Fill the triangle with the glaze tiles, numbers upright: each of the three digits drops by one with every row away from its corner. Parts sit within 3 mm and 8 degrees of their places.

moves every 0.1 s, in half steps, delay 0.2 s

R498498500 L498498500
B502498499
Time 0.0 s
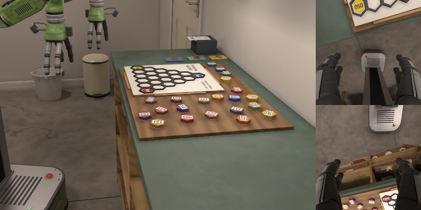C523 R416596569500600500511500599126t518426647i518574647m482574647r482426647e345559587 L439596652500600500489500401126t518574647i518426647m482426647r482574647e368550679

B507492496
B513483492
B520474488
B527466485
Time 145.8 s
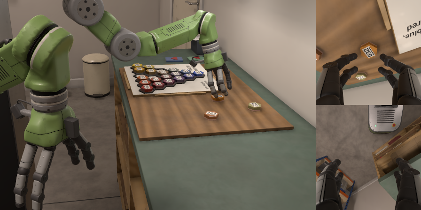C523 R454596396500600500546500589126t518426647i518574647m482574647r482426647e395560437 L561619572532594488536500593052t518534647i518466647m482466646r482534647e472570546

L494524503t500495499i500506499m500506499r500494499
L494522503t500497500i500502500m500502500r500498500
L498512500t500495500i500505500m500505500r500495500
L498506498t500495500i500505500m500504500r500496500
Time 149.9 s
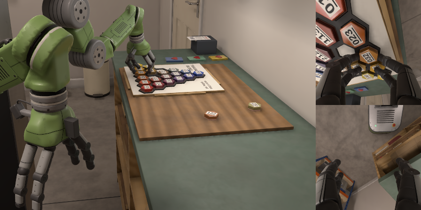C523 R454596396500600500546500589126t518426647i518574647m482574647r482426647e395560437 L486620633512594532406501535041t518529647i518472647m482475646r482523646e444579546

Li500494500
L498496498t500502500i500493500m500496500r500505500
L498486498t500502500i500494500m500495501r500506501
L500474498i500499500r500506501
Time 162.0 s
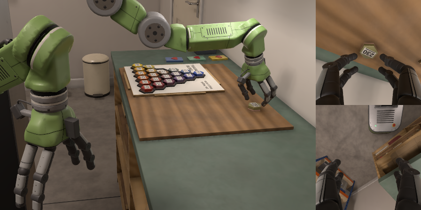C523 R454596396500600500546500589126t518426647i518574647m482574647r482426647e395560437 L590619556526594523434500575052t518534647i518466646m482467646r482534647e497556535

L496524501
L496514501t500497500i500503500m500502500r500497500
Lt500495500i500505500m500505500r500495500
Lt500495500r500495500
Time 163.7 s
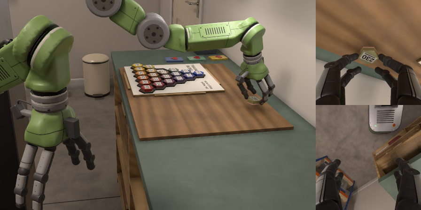C523 R454596396500600500546500589126t518426647i518574647m482574647r482426647e395560437 L588617558526594523434500575045t518530646i518469647m482475646r482525646e495557535

L416492595
L410498600
L412498599
L412500597
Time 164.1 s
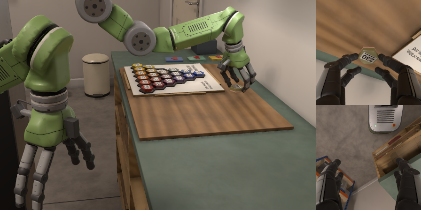C523 R454596396500600500546500589126t518426647i518574647m482574647r482426647e395560437 L574613575526594522434500575045t518530646i518469647m482475646r482525646e483565541

L412500597
L412498597500502500500
L412498597
L414498597
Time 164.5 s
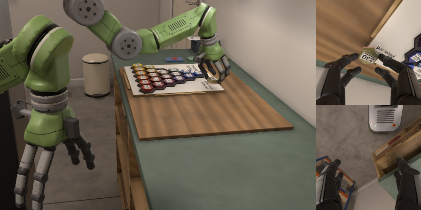C523 R454596396500600500546500589126t518426647i518574647m482574647r482426647e395560437 L558613594526594522434500575045t518530646i518469647m482475646r482525646e472570548

L412498597
L412498597502500502500
L412498597
L414498597
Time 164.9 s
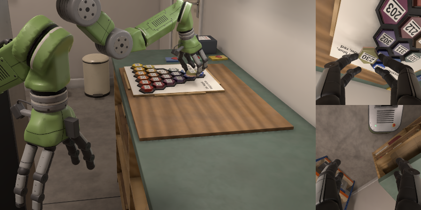C523 R454596396500600500546500589126t518426647i518574647m482574647r482426647e395560437 L537613617527594522435501576045t518530646i518469647m482475646r482525646e464571554

L414500595
L420500588
L430502574
L454502549
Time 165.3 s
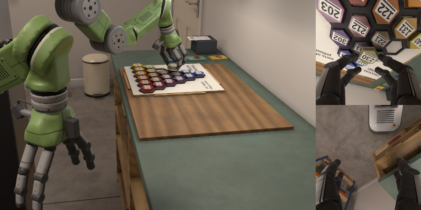C523 R454596396500600500546500589126t518426647i518574647m482574647r482426647e395560437 L519613638527594522435500576045t518530646i518469647m482475646r482525646e459569563

L476504525
L491508508
L496508501
L498504498
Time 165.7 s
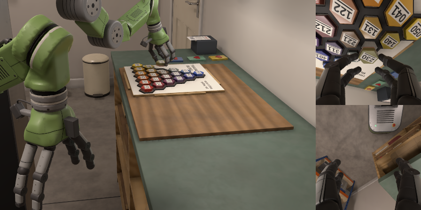C523 R454596396500600500546500589126t518426647i518574647m482574647r482426647e395560437 L509614650527594522435500576045t518530646i518469647m482475646r482525646e456567569

L498502498
hold
hold
hold
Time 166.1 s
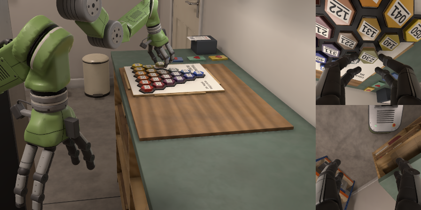C523 R454596396500600500546500589126t518426647i518574647m482574647r482426647e395560437 L509616650526594522435500576045t518530646i518469647m482475646r482525646e456568569

L502502500500502500500
L502508500
L502514500500502500500
L500516498t500497500i500505499
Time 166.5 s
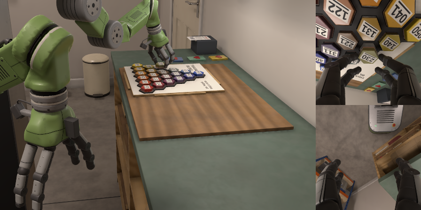C523 R454596396500600500546500589126t518426647i518574647m482574647r482426647e395560437 L509617650526594522436500577045t518530646i518469647m482475646r482525646e456568569

L498512498t500499500i500502500
L498506498t500501500i500499500m500499500r500501500
Lt500501500i500498500m500498500r500502500
Lt500502500i500498500m500497500r500503500
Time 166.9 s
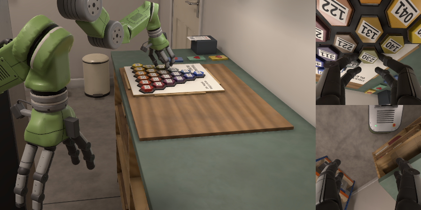C523 R454596396500600500546500589126t518426647i518574647m482574647r482426647e395560437 L510620650526594522436500577046t518531647i518469647m482475646r482525646e457568569

L498498498t500502500i500497500m500497500r500503500
hold
Lm500498500r500502500
Li500498500
L498488498i500497500
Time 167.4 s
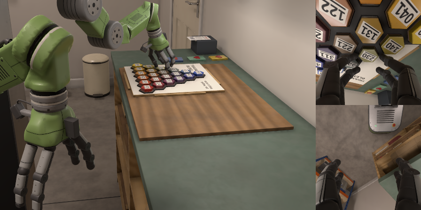C523 R454596396500600500546500589126t518426647i518574647m482574647r482426647e395560437 L509620650526594522436500577051t518533647i518467647m482472646r482528646e456568569

L498474498m500499500r500501500
L492462503498498500500i500499500m500497500r500503500
L484456511497498505500t500502500i500499500m500495501r500505501
L464446527492494510500t500507500i500494500m500489501r500511501
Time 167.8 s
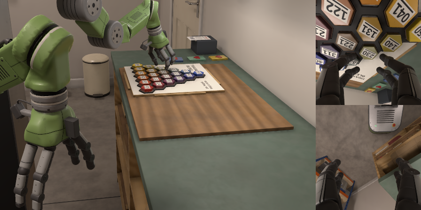C523 R454596396500600500546500589126t518426647i518574647m482574647r482426647e395560437 L509617650526594522436500577053t518534647i518464647m482471646r482529646e456568569

L443440543485490517500t500513500i500489500m500485501r500515501
L427438556479488520500t500513500i500488500m500485500r500515500
L420446561478486522500
L423468559480486522500
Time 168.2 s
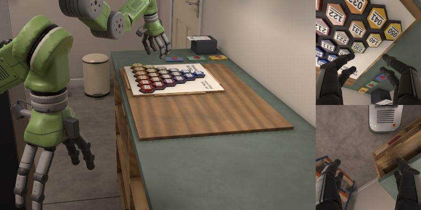C523 R454596396500600500546500589126t518426647i518574647m482574647r482426647e395560437 L500606657517597516432500573069t518542647i518458647m482459647r482541647e458561576

L434488549481488520500
L455498531488492512500t500501500
L474496515495496507500r500501500
hold
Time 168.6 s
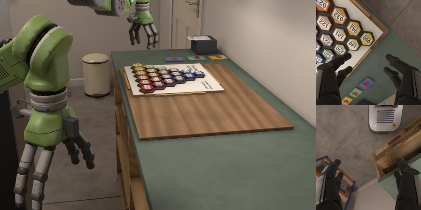C523 R454596396500600500546500589126t518426647i518574647m482574647r482426647e395560437 L487601667503600503426501567081t518548647i518452647m482452647r482548647e458545593

hold
L500498498500500500500
hold
hold
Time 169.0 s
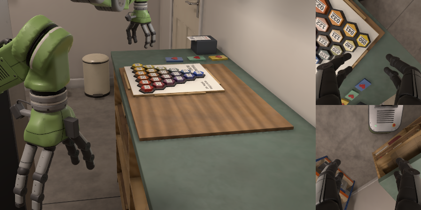C523 R454596396500600500546500589126t518426647i518574647m482574647r482426647e395560437 L483601669500600500425500566081t518549647i518452647m482452647r482549647e458541596

hold
hold
hold
hold
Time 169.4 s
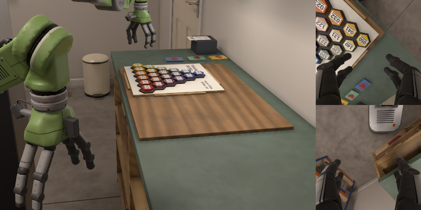C523 R454596396500600500546500589126t518426647i518574647m482574647r482426647e395560437 L483601670500600500425500566081t518549647i518452647m482452647r482549647e458541596

hold
hold
hold
hold
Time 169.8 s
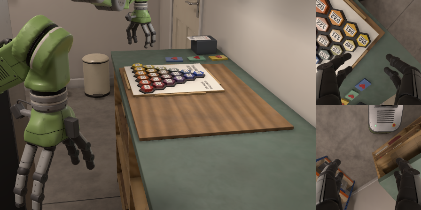C523 R454596396500600500546500589126t518426647i518574647m482574647r482426647e395560437 L483601669500600500425500566081t518549647i518452647m482452647r482549647e458541596

hold
hold
hold
hold
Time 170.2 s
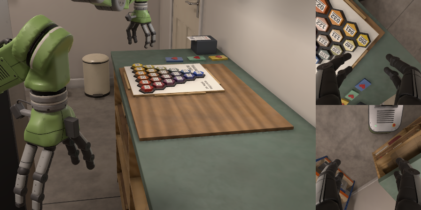C523 R454596396500600500546500589126t518426647i518574647m482574647r482426647e395560437 L483601670500600500425500566081t518549647i518452647m482452647r482549647e458541596

done
